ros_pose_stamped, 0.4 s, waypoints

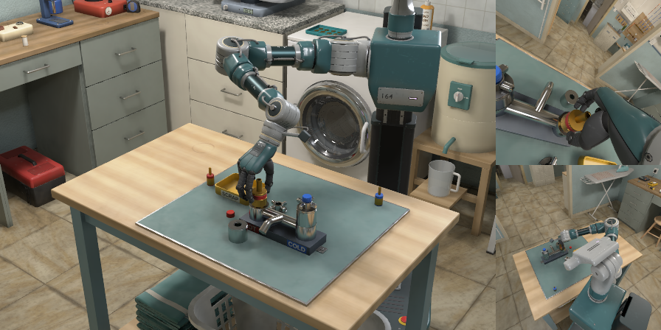R 533 -318 108, 0 1 -100, 83 -57 -1, 48, tips 15 15 125, 24 78 125, 6 79 125, -10 41 66, -22 39 60. Base. Camera 2014 59 1001, -85 -23 -47, -26 97 -1
pose: {position: {x: 0.5326, y: -0.3184, z: 0.1080}, orientation: {x: -0.885, y: -0.466, z: -0.001, w: 0.004}}
gripper: {position: 0.0483}
thumb: {thumb_x: 0.0149, thumb_y: 0.0153, thumb_z: 0.1246}
index: {index_x: 0.0241, index_y: 0.0781, index_z: 0.1254}
middle: {middle_x: 0.0058, middle_y: 0.0790, middle_z: 0.1252}
ring: {ring_x: -0.0096, ring_y: 0.0405, ring_z: 0.0663}
little: {little_x: -0.0216, little_y: 0.0390, little_z: 0.0599}
base: {forward: 0.0000, left: 0.0000, turn_left: 0.000}

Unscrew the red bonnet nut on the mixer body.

pose: {position: {x: 0.5322, y: -0.3181, z: 0.1084}, orientation: {x: -0.999, y: -0.035, z: 0.002, w: 0.003}}
gripper: {position: 0.0418}
thumb: {thumb_x: 0.0149, thumb_y: 0.0203, thumb_z: 0.1246}
index: {index_x: 0.0241, index_y: 0.0731, index_z: 0.1254}
middle: {middle_x: 0.0068, middle_y: 0.0741, middle_z: 0.1251}
ring: {ring_x: -0.0096, ring_y: 0.0405, ring_z: 0.0664}
little: {little_x: -0.0214, little_y: 0.0390, little_z: 0.0600}
base: {forward: 0.0000, left: -0.0001, turn_left: 0.000}
